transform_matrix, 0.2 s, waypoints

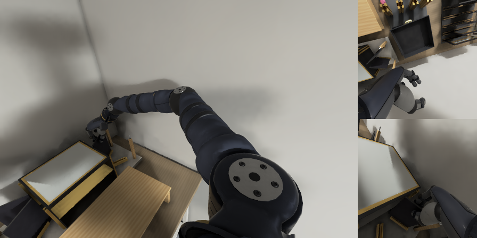R 700 -363 159, 11 2 -99, 87 49 11, 1, tips 16 37 124, 24 54 126, 7 52 126, -10 43 56, -22 42 51. L 660 197 415, 89 44 -14, 12 6 99, 36, tips 15 -21 124, 24 -73 125, 7 -72 125, -10 -40 66, -21 -39 59. Base. Head -60 36. Camera 94 -75 686, 41 -70 -59, -86 -51 0
right matrix: -0.488 0.866 0.107 0.700 0.872 0.489 0.024 -0.363 -0.031 0.105 -0.994 0.159; gripper: 0.001; thumb: 0.016 0.037 0.124; index: 0.024 0.054 0.126; middle: 0.007 0.052 0.126; ring: -0.010 0.043 0.056; little: -0.022 0.042 0.051
left matrix: -0.442 0.124 0.888 0.660 0.897 0.062 0.438 0.197 0.000 0.990 -0.139 0.415; gripper: 0.036; thumb: 0.015 -0.021 0.124; index: 0.024 -0.073 0.125; middle: 0.007 -0.072 0.125; ring: -0.010 -0.040 0.066; little: -0.021 -0.039 0.059
base: 0.000 0.000 0.000
head: -1.039 0.629

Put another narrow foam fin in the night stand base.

right matrix: -0.488 0.868 0.087 0.702 0.873 0.485 0.059 -0.367 0.009 0.105 -0.994 0.147; gripper: 0.000; thumb: 0.016 0.045 0.122; index: 0.023 0.050 0.124; middle: 0.006 0.048 0.123; little: -0.021 0.042 0.051
left matrix: -0.441 0.123 0.889 0.660 0.898 0.062 0.436 0.197 -0.002 0.990 -0.138 0.415; middle: 0.008 -0.072 0.125; little: -0.022 -0.039 0.058
